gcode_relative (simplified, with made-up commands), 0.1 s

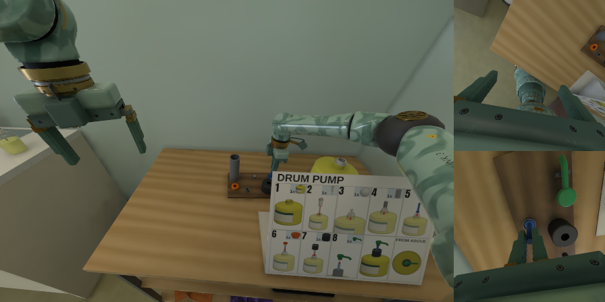R 565 -364 82, -1 -1 -100, -95 31 1, 11. L 458 129 363, 0 0 -100, 0 -100 0, 110. Base. Camera 165 -25 546, 76 -23 -61, -29 -96 0

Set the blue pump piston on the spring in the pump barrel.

T1 G91 G1 X-0.6 Y-1.9 Z12.0 A0.0 B0.1 C1.0 S7.6
